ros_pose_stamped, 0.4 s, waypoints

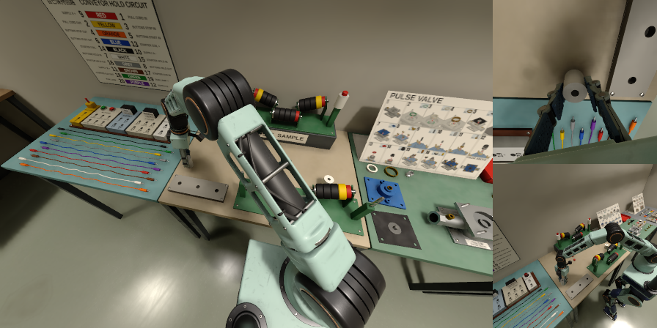R 399 523 46, -4 13 -99, -95 -31 0, 39. Base. Camera -8 151 657, 58 13 -80, 21 -98 0
pose: {position: {x: 0.3994, y: 0.5225, z: 0.0465}, orientation: {x: -0.808, y: 0.585, z: 0.056, w: 0.041}}
gripper: {position: 0.0387}
base: {forward: 0.0000, left: 0.0000, turn_left: 0.000}

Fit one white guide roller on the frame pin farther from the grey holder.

pose: {position: {x: 0.3992, y: 0.5055, z: 0.0811}, orientation: {x: -0.807, y: 0.587, z: 0.050, w: 0.038}}
gripper: {position: 0.0295}
base: {forward: 0.0000, left: 0.0002, turn_left: 0.000}
